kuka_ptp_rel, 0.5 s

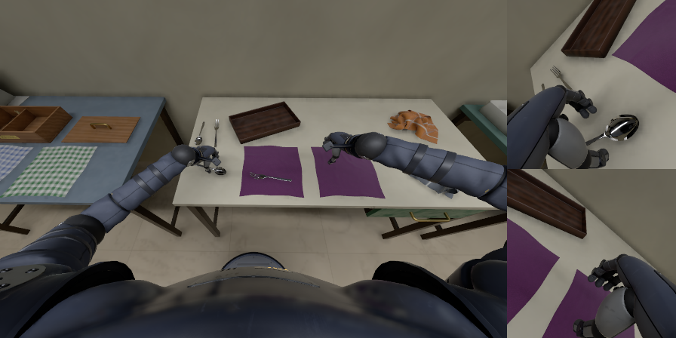R joints 63 68 -85 114 33 -52 66, 534 -297 994, 9 0 -100, 100 0 9, 60, tips 15 9 124, 21 85 126, 4 84 125, -12 85 122, -27 84 111. L joints 28 38 -47 98 27 -58 33, 549 186 892, 0 -1 -100, -97 23 0, 56, tips 14 -11 124, 24 -82 126, 7 -82 125, -10 -40 66, -21 -39 59. Torso joints 826. Base. Head 0 57. Camera 120 0 1523, 54 0 -84, 0 -100 0

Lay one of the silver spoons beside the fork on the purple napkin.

R: PTP_REL {A1 0.01, A2 -0.06, A3 0.00, A4 0.01, A5 -0.01, A6 -0.07, A7 0.02}
R: GRIP(60.4)
L: PTP_REL {A1 -0.04, A2 -1.88, A3 -0.51, A4 1.07, A5 -2.14, A6 -2.06, A7 1.56}
L: GRIP(55.6)
